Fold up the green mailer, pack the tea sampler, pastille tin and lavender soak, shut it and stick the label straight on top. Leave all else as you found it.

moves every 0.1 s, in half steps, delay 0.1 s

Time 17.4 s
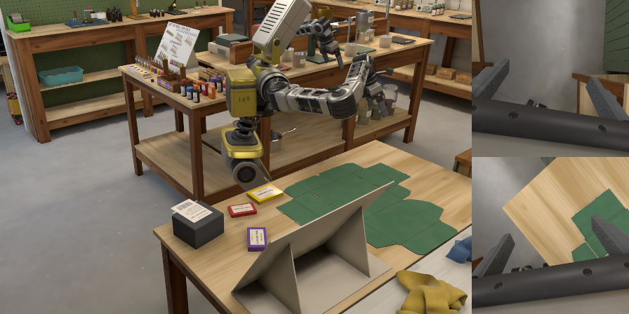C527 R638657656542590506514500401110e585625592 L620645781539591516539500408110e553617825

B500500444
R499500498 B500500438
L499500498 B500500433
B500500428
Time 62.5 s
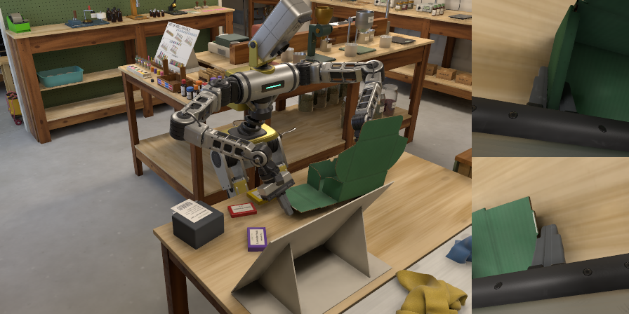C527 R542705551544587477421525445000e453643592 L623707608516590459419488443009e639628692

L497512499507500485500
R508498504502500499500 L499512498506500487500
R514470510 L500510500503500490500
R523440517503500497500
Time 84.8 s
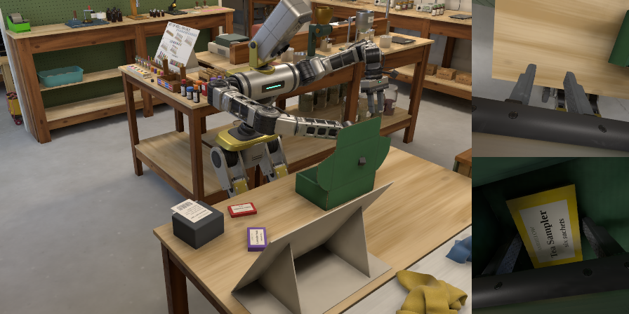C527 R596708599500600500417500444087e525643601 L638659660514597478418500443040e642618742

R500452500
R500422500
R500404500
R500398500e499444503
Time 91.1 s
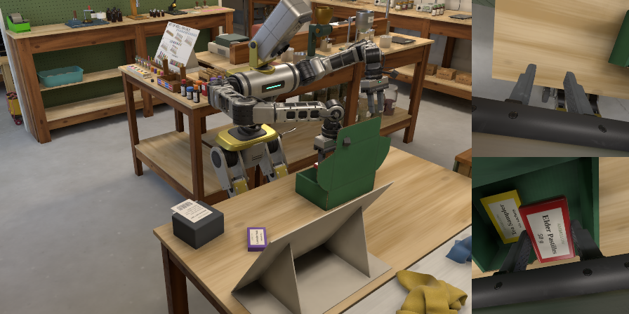C527 R578684587500600500417500444055e506631591 L638659660514597479418500443040e642618742

R500504500
R499524498
R499548496500502500500
R499574496
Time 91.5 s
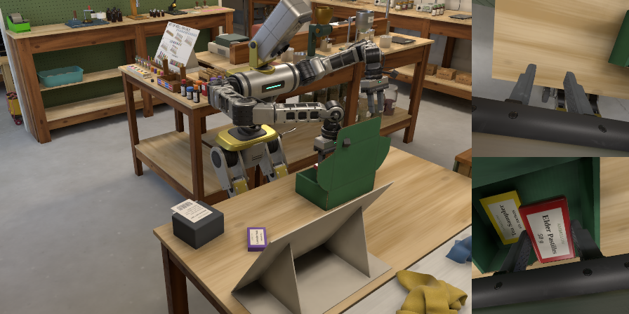C527 R578686587500600500417500444055e506632591 L638659660514597478418500443040e642618742

R500588500
R500576500
R500554500e503518501
R500536500e503508501
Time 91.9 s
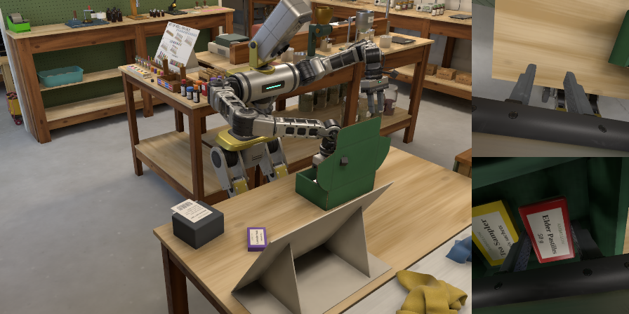C527 R577703586500600500417500445055e506641591 L638659660514597479418500443040e642618742

R502522499e501512502
R500510500e498508501
hold
hold
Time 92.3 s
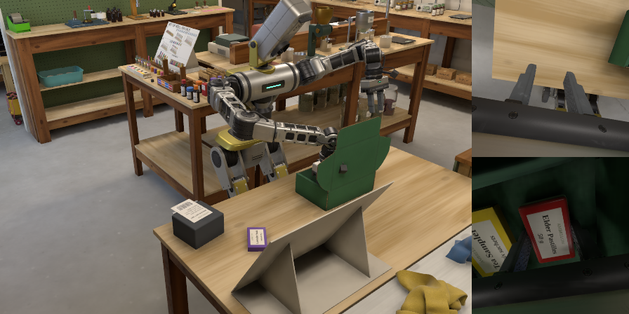C527 R578708586500600500417500445055e506643591 L638659660514597478418500443040e642618742

hold
R500500500500500500513
hold
hold
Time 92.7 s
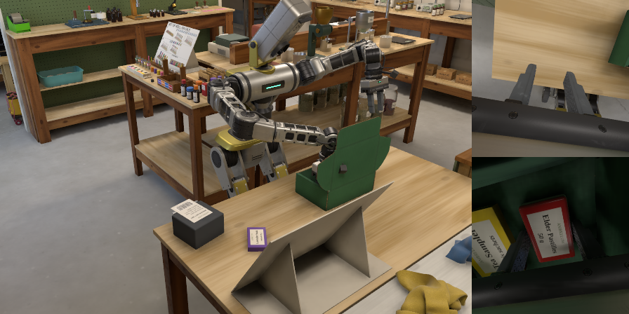C527 R577708586500600500417500445068e506643591 L638659660514597479418500443040e642618742

hold
R500498500
R500484500
R500466500
R500438500
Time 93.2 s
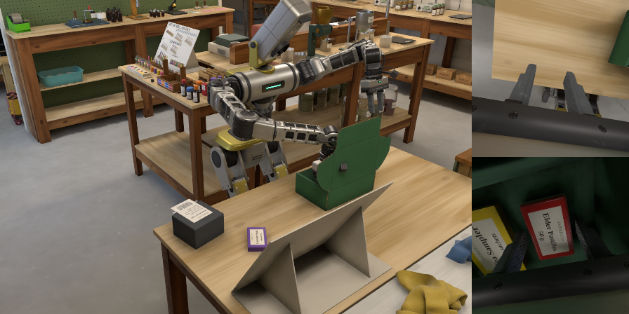C527 R577706586500600500417500445068e506642591 L638659660514597478418500443040e642618742

R500412500
R500400500
R493404494500500500510e492448501
R464426462500508500500
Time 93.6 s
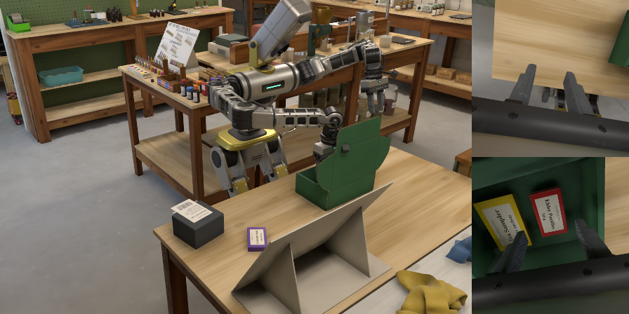C527 R577687586500600500417500445068e505635591 L638659660514597478418500443040e642618742

R431448430500518500500
R414460413502522499500
R414460413503522501500
R414462413501522502500e445482495
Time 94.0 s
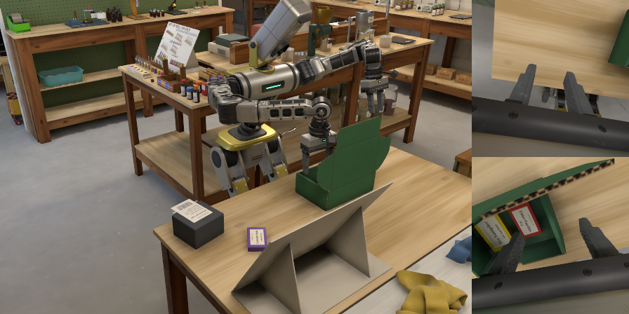C527 R562675571501600500410501456078e494628588 L638659660514597478418500443040e642618742

R413468411498522501500e448480498
R412484409498524501500
R412502409500524500500
R412520409500522500500
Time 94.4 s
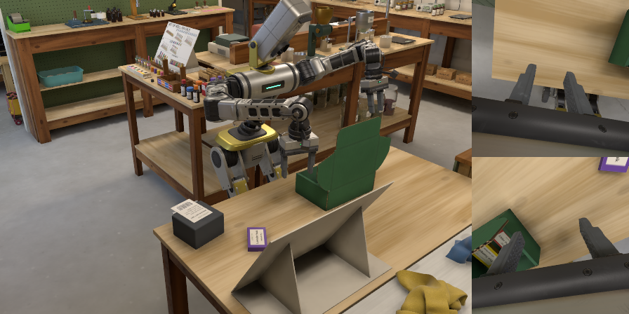C527 R544670551500600500404500472078e483626588 L638659660514597478418500443040e642618742

R413532411500522500500
R413536411498522501500
R416542414498522501500
R430562426498518501500
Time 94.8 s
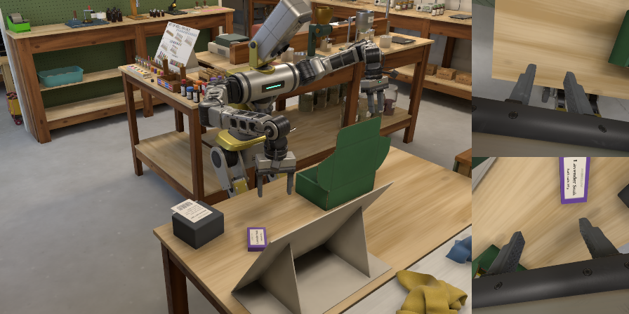C527 R524677532501600500401501488078e479630587 L638659660514597478418500443040e642618742

R449584444499514503500
R474584469
R494568489498502501500e506526500
R502538499e497510499
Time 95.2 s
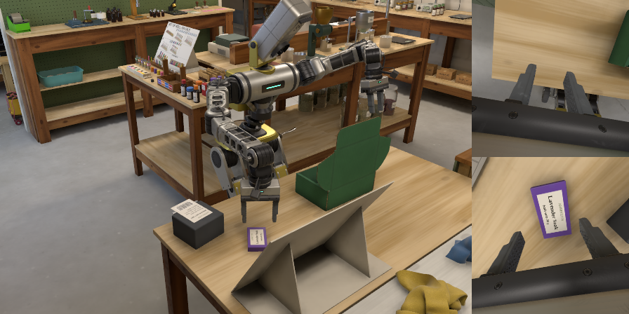C527 R515693522500600500400500497078e483637587 L638659660514597478418500443040e642618742

hold
hold
hold
R495524498500502500500
